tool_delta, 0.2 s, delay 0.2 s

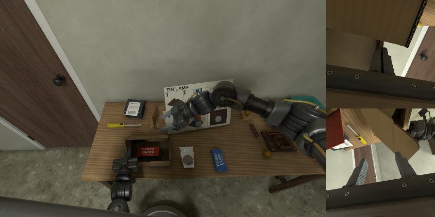R 3 549 374, -75 67 1, -2 0 -100, 60. L -179 698 321, -7 17 98, -100 3 -8, 2. Base. Head 6 50. Camera 810, 0 77 64, 100 0 0

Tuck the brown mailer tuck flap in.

R456508554496509497500 L501499501500501500501 B500500500 E499500
